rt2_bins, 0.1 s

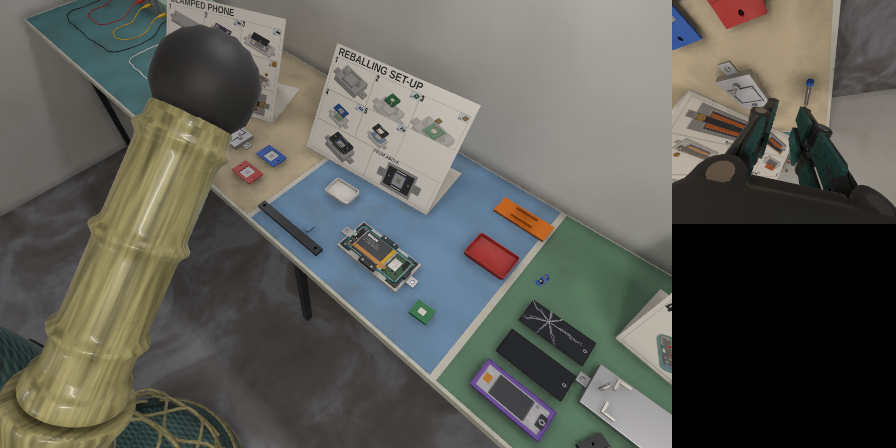R 826 147 108, 39 51 -77, -66 74 15, 26. Base. Camera 218 -550 856, 52 26 -81, 44 -90 -1

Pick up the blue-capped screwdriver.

0 128 145 123 124 119 144 205 128 128 128
